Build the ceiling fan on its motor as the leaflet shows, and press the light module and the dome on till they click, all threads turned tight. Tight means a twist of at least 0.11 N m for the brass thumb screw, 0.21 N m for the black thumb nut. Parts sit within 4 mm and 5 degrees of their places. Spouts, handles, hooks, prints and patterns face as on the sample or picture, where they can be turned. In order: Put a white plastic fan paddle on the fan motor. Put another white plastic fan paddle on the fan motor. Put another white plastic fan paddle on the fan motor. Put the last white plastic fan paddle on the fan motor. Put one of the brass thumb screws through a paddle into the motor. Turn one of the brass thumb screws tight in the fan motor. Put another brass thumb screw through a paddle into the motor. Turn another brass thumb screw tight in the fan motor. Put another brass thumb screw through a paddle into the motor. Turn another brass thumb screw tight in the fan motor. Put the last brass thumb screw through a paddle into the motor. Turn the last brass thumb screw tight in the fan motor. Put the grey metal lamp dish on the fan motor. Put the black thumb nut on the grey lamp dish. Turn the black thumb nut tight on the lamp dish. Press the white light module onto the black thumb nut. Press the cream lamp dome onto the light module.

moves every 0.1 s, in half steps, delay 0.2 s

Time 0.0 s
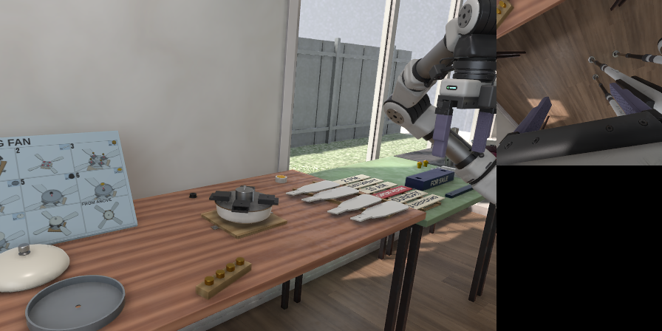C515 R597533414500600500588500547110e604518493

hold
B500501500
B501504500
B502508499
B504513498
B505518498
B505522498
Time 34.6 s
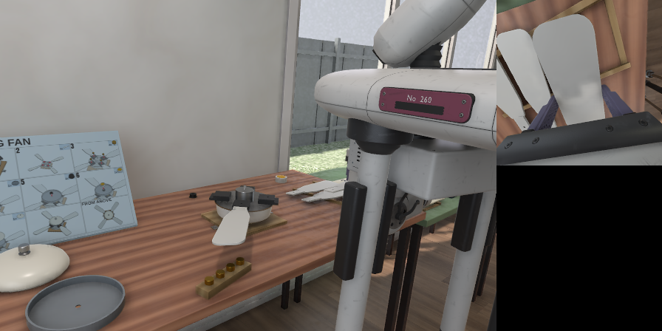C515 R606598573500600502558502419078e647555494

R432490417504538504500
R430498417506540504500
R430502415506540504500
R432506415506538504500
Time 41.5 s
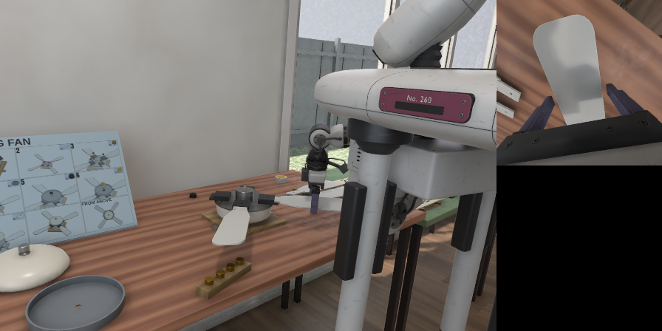C515 R557604530502599514488514402098e641539494

R490458500e499518514
R474442499496500502500e483502523
R458438498494500500500e463476530
R436450495492500500500e446476546
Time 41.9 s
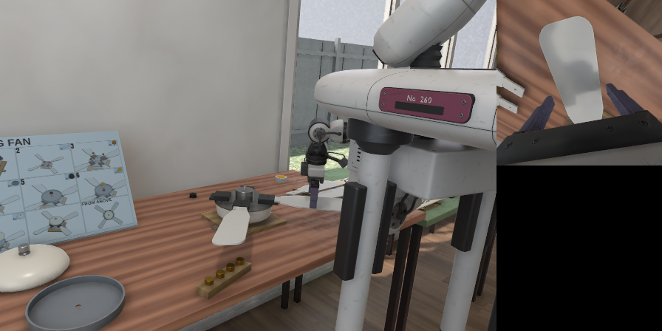C515 R555598530501599513488513402098e641541496

R420468494488500501500e429506571
R414482494486500501500e423514575
R418492496488500501500
R434498495492500500500
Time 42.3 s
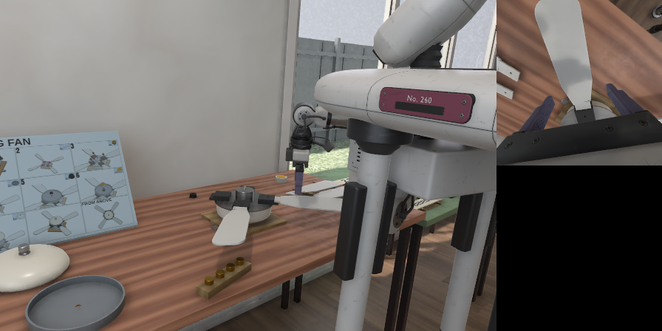C515 R541588529500600506487506401098e630538506

R454500496494500500500
R476500499
hold
R500500500500500502500
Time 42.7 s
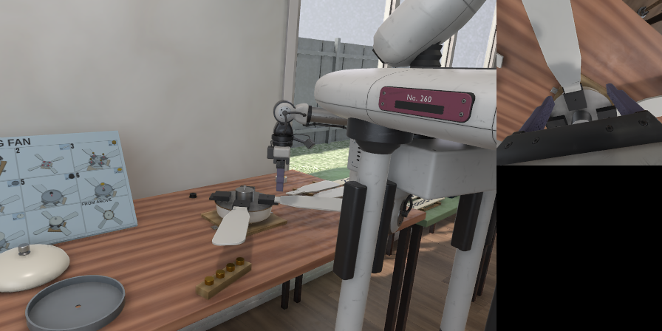C515 R528588528501600500487500401098e617538515

R500500500
B501500500
B508498500
B521493499
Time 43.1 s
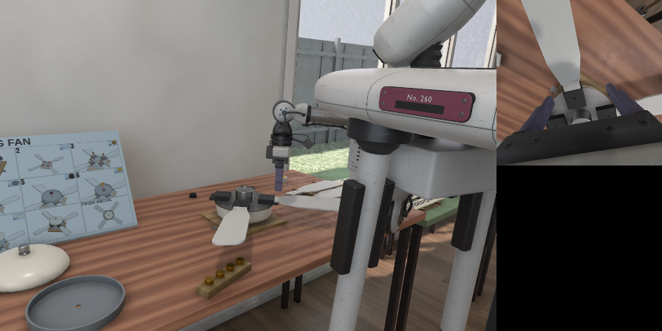C515 R528588528500600500487500401098e616538516

B535488498
B547484498
B554482497
B556482497
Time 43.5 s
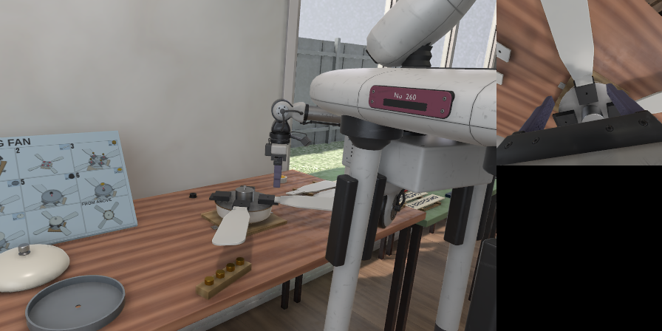C515 R527588539500600500487500401098e616538524

B554483497
R500500498 B546485498
B535489498
B520493499
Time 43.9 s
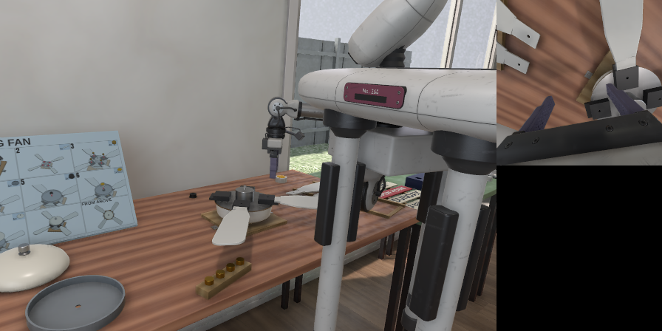C515 R526588564500600500486500401098e615538548

hold
hold
hold
hold
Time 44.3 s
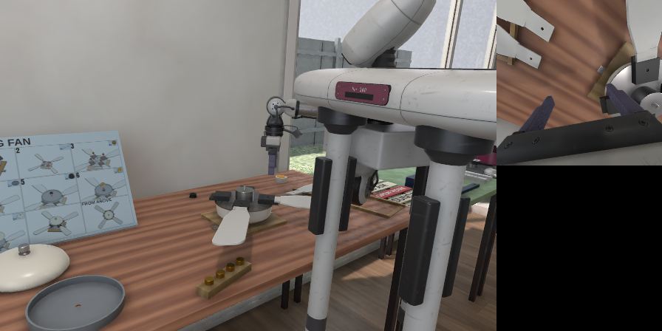C515 R526588572500600500486500401098e614538559

hold
hold
R518500507500520500487
R537500516500540500500
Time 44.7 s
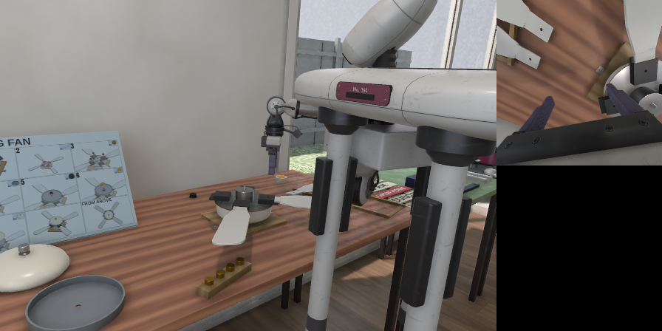C515 R526588572500600500486500401098e614538558

R555500526500558500500
R565500529500570500500e549504466
R572500533500576500500e551518468
R574500533500578500500e546508464
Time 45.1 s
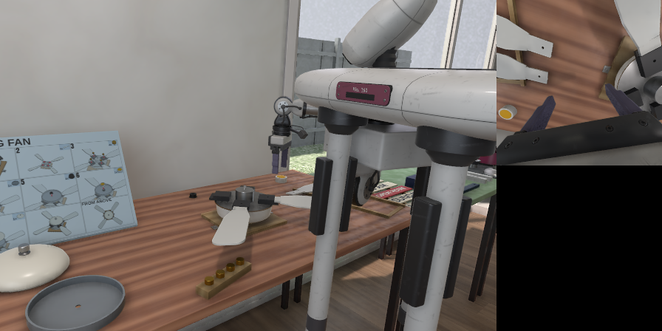C515 R534588576500600500455500411087e620537554

R572500533500578498500e542492458
R571498531500576498500
R571500531500576498500e534496460
R572500533502578500500e535516468
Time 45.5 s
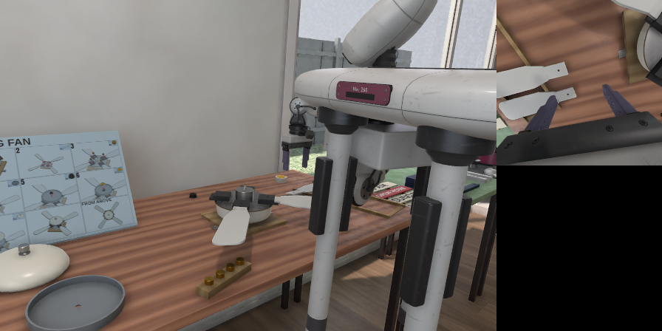C515 R550588582500600500414500450085e630538546

R572500533502578500500e531514471
R572500533500576500500e524494465
R571502531500576498500e518484465
R571506531500576498500e517486467
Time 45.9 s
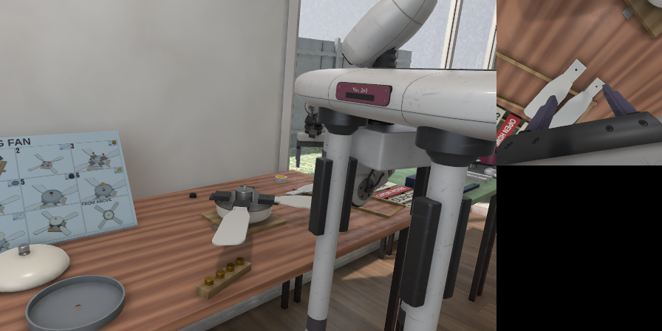C515 R565588589500600500400500505085e637539538

R572514533500576500500e519502473
R570528533500576500500e523530485
R561554527500566500500e522538491
R549574522500554498500e518534493
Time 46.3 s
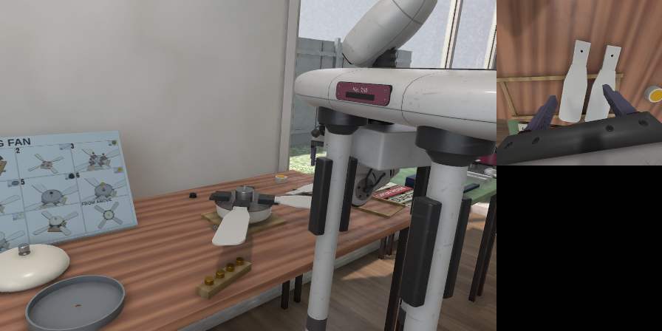C515 R581590596500600500418500558085e641537531

R529572513502532498500
R510558506502512500500
R502532502500502500500
R500510500
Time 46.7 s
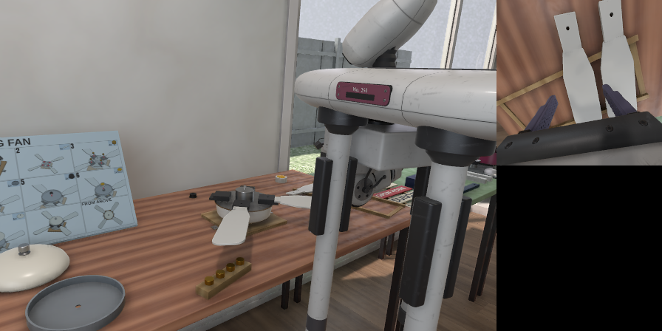C515 R589604600500600500441500581085e645545530

hold
hold
R498520500
R496542500502502500500
R496550500
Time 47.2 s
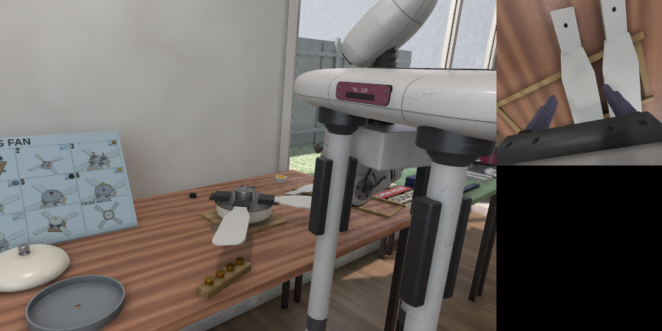C515 R589607600500600500442500581085e646547530

R498544500
R500538500
R500534500
R500520500
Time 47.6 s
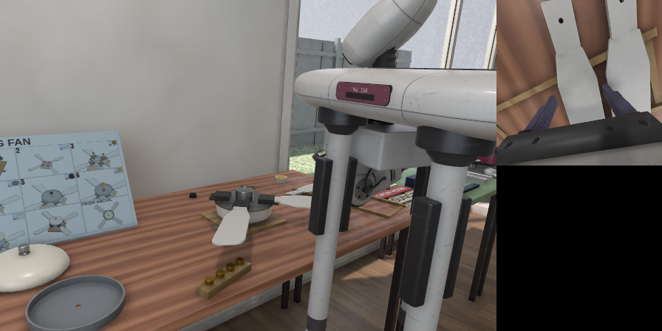C515 R589616600500600501442500582085e646551531

hold
hold
R500500500500500500460
R500500500500500500460
R500500500500500500460
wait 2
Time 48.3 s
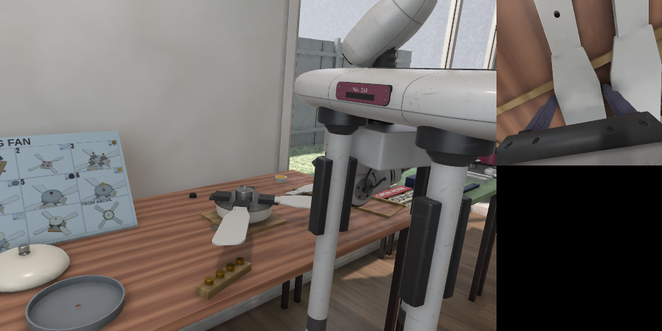C515 R589620600500600501442500582085e647553532

R500500500500500500460
R500500500500500500490
R500500500500500500490
R500500500500500500490
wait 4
R500470500
R500440500
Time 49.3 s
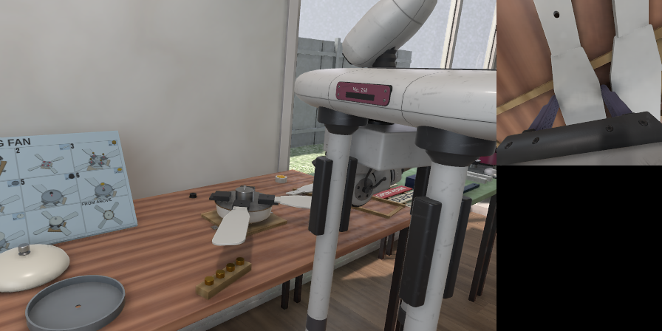C515 R589620600500600501442500582076e647553532

R494410498500498500500
R486396495500494500500
R471394489500486500500
R453402484500480500500
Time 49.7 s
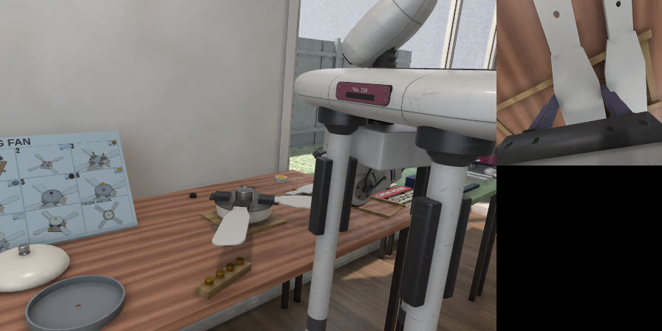C515 R588609600500600501442499581076e646547531

R431420477502470500500e475470519
R413442470502462502500
R400468466500456502500
R396486465500454502500
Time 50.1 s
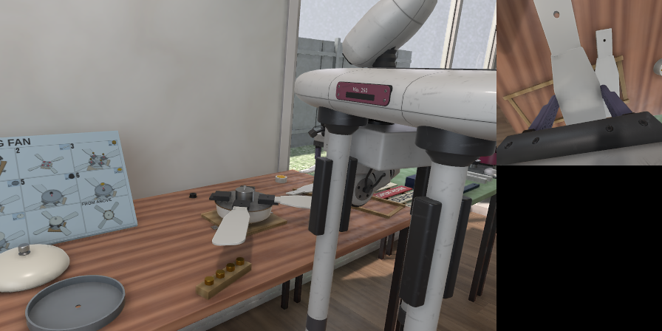C515 R579589597500600502431499572076e641538532

R392496463502454502500
R392498463502454504500
R392500463500454504500
R392500463500454504500
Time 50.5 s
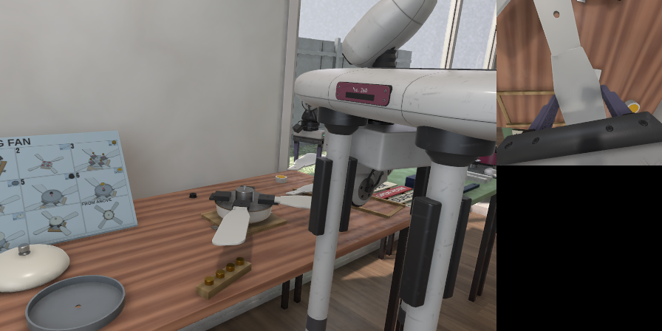C515 R557584589498600502411497545076e634536541

R392500463500454504500e435508559
R392500463500454504500
R392500465500454504500
R392498463500452504500
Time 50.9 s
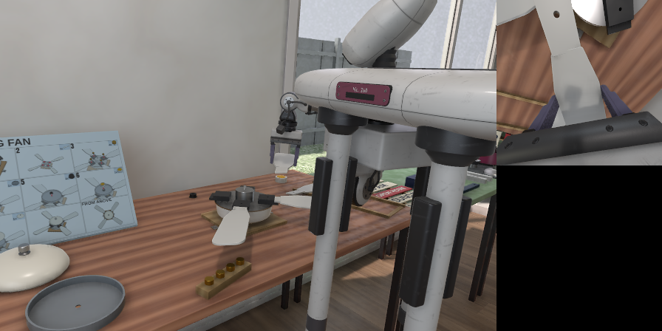C515 R534584581495600501401495512076e621537553

R392498463500452504500
R392500463498454504500
R392500461498454502500
R392500461498454502500
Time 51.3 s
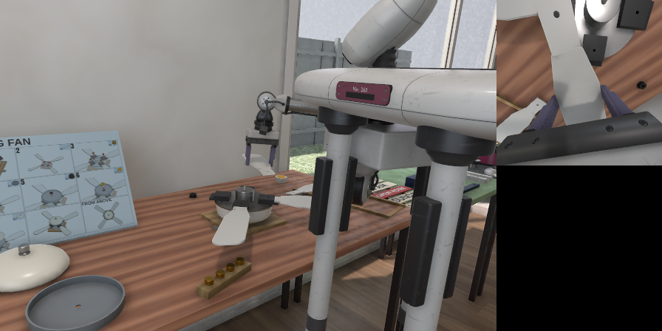C515 R508584572493600499404493473076e598538565

R394500463498454504500
R394500463498454504500
R394498461498454504500e390518511
R392500461498454504500e388520503
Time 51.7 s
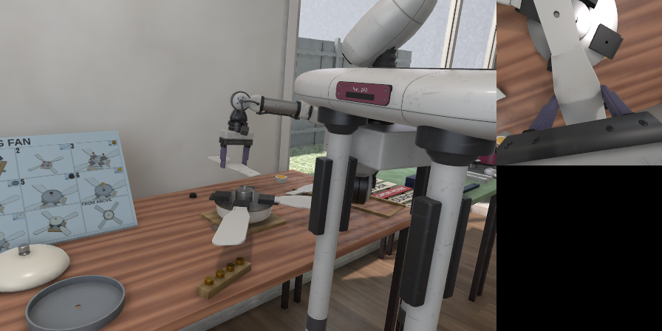C515 R487584565493600495417491446076e581539570

R392502463498454504500e388520495
R394504463498454502500
R396510463498454502500
R398522462498456502500
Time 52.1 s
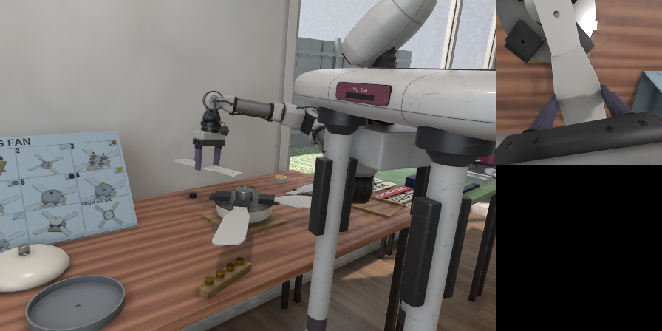C515 R464585557493599491440488421076e556543570

R408542468498460502500
R425560473498468502500
R453562486500480502500
R482554495500492502500
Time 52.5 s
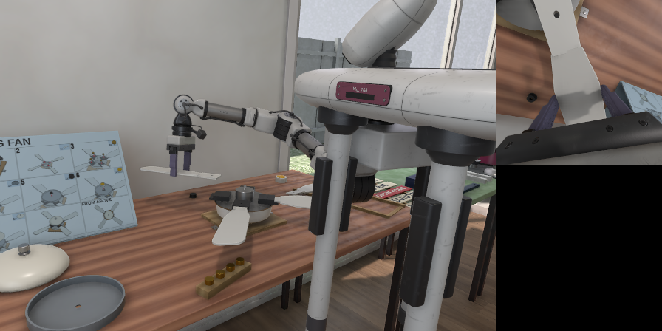C515 R443590549497599487469487406076e533548565

R498532500
hold
hold
hold
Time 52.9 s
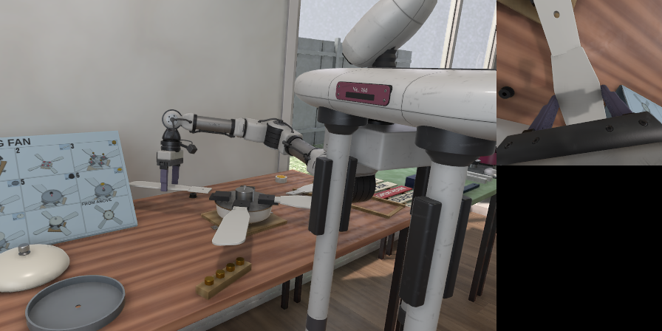C515 R437601547497599486478486403076e527554563

R500502502
R502506500
R504508500500500502500
R506508500
R506508500
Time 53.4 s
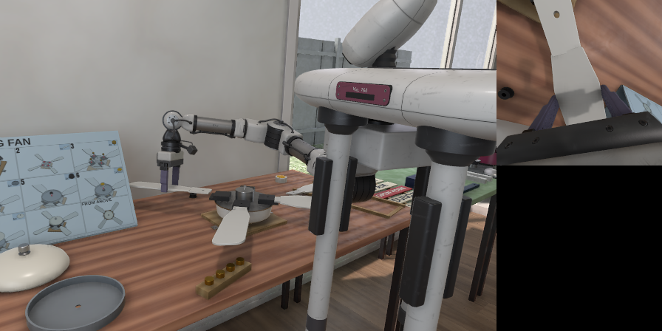C515 R437601547497599486478486404076e528554563

R508508500
R510506500
R510504500
R510502500
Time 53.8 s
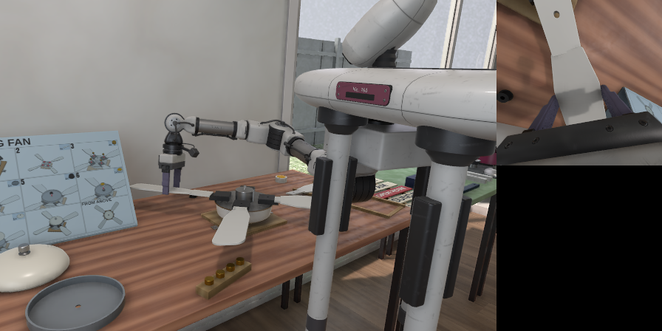C515 R438603547496599486478486403076e530555565

R510500502
R508498506
R506498506500498500500
R506500500500494500500
